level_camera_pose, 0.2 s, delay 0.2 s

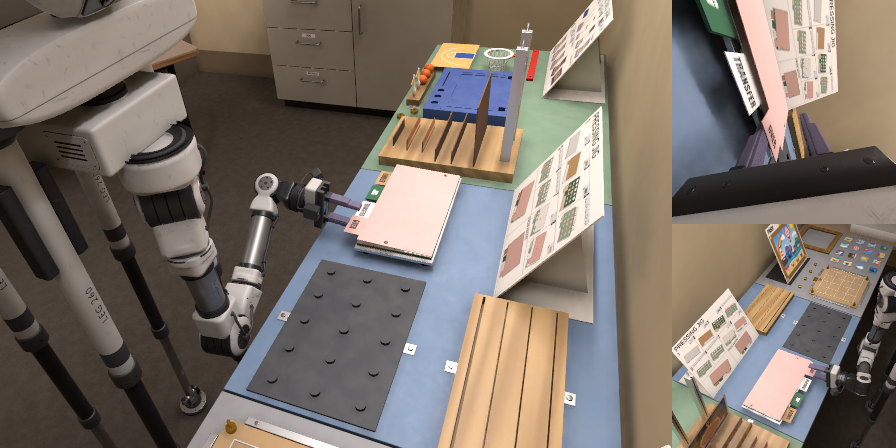R -11 726 927, 92 14 -37, 13 -99 -5, 44. Base. Camera 786, -5 63 78, 100 8 0
R497681482592514463513401495044 B500500500

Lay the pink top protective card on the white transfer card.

R498681482592514463513401495068
